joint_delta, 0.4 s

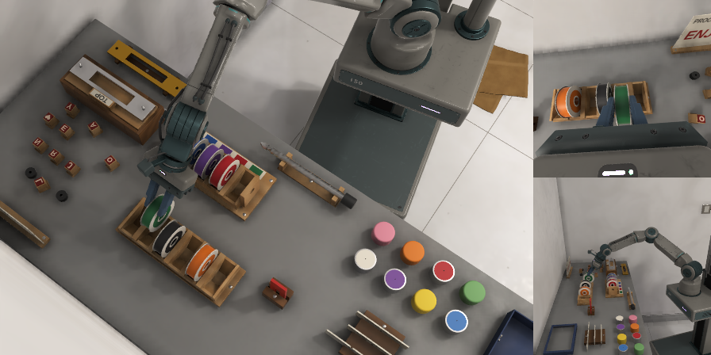R joints 63 58 60 78 -63 37 -160, 710 -342 137, 58 -13 -80, -22 -98 0, 25. Torso joints 468. Camera 1047 51 1437, -35 -14 -93, -40 92 1

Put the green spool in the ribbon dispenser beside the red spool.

R587378540665535474551475
